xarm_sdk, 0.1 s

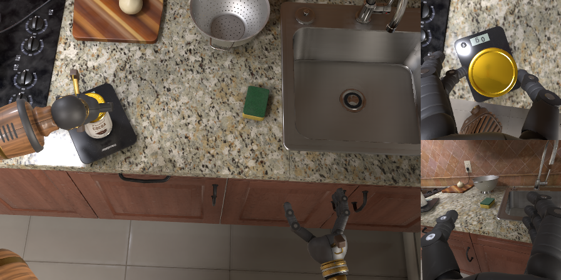R 727 -15 175, 50 86 0, 86 -50 0, 110, tips 0 -65 145, 23 63 147, 0 63 146, -23 63 147. L 486 566 155, 32 38 -87, 77 -64 0, 77, tips 0 52 145, 23 -78 145, 0 -43 146, -23 -78 145. Camera 283 -82 1379, 28 27 -92, 73 -68 2
right.set_servo_cartesian([727.0, -15.5, 174.7, 47.8, -89.9, -167.9])
right.set_gripper_position(743)
right.move_thumb(0.0, -65.3, 144.9)
right.move_index(23.0, 63.3, 147.1)
right.move_middle(0.0, 62.7, 146.2)
right.move_ring(-23.0, 62.6, 147.0)
left.set_servo_cartesian([486.4, 566.1, 155.5, 179.9, -29.9, 50.2])
left.set_gripper_position(522)
left.move_thumb(0.0, 52.1, 145.0)
left.move_index(23.0, -77.5, 145.2)
left.move_middle(0.0, -43.1, 146.4)
left.move_ring(-23.0, -78.0, 145.2)

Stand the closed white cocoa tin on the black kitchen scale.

right.set_servo_cartesian([726.8, -15.9, 175.0, 41.8, -89.8, -161.9])
right.move_thumb(0.0, -65.6, 144.9)
right.move_index(23.0, 63.5, 147.2)
right.move_middle(0.0, 62.8, 146.1)
right.move_ring(-23.0, 62.5, 146.9)
left.set_servo_cartesian([486.8, 566.5, 149.3, 179.9, -30.1, 50.1])
left.set_gripper_position(421)
left.move_thumb(0.0, 38.1, 144.5)
left.move_index(23.0, -77.5, 145.3)
left.move_middle(0.0, -22.1, 142.9)
left.move_ring(-23.0, -77.9, 145.3)
